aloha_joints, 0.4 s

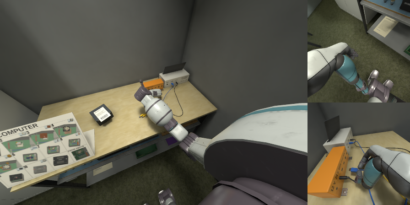R joints 33 15 -13 96 -32 -99 129, 723 -386 841, 59 -21 -78, -38 -92 -4, 0, tips 24 42 134, 27 70 137, 9 55 80. L joints -36 14 -1 132 -1 -75 77, 138 238 651, -18 -44 -88, -40 -79 47, 119, tips 21 14 152, 30 -130 154, 6 -130 154. Torso joints 524. Base. Head -31 49. Camera 148 -39 1496, 56 -33 -75, -51 -86 0
[-0.628, 0.246, -0.025, 2.299, -0.010, -1.301, 1.344, 1.00, 0.021, 0.014, 0.152, 0.030, -0.130, 0.154, 0.006, -0.130, 0.154, 0.569, 0.257, -0.228, 1.675, -0.554, -1.729, 2.250, 0.00, 0.024, 0.042, 0.134, 0.027, 0.070, 0.137, 0.009, 0.055, 0.080, 0.524, 0.000, 0.000, 0.000, -0.535, 0.856]

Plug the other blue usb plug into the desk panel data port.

[-0.627, 0.247, -0.024, 2.299, -0.008, -1.301, 1.344, 1.00, 0.021, 0.013, 0.152, 0.030, -0.130, 0.154, 0.006, -0.130, 0.154, 0.532, 0.330, -0.212, 1.713, -0.433, -1.565, 2.167, 0.00, 0.025, 0.049, 0.130, 0.029, 0.061, 0.132, 0.009, 0.056, 0.079, 0.524, 0.000, 0.000, 0.000, -0.535, 0.856]
